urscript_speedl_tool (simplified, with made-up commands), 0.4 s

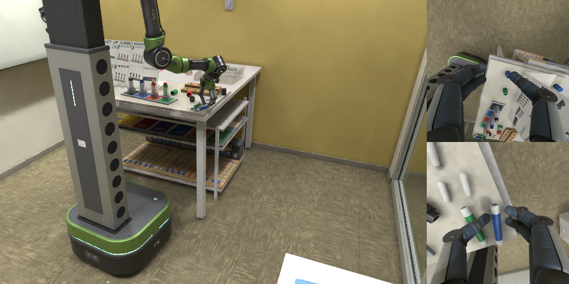R -23 643 1751, 0 100 0, 76 0 -65, 24, tips 0 -21 145, 12 20 146, -12 20 147. L -880 431 2029, 0 100 0, 21 0 98, 39, tips 0 29 146, 12 -27 147, -12 -27 147. Base. Camera 1437, 1 45 89, 100 -2 0

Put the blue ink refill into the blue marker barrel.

right: speedl(in_tool([-0.001, 0.000, 0.014, 0.00, 0.00, 0.00]), a=5)
right: rq_move(206)
right: set_thumb([0.000, 0.000, 0.000])
right: set_index([0.000, 0.000, 0.000])
right: set_middle([0.000, 0.000, 0.000])
left: speedl(in_tool([0.000, 0.000, 0.000, 0.00, 0.00, 0.00]), a=5)
left: rq_move(175)
left: set_thumb([0.000, 0.000, 0.000])
left: set_index([0.000, 0.000, 0.000])
left: set_middle([0.000, 0.000, 0.000])
set_base([0.000, 0.000, 0.000])
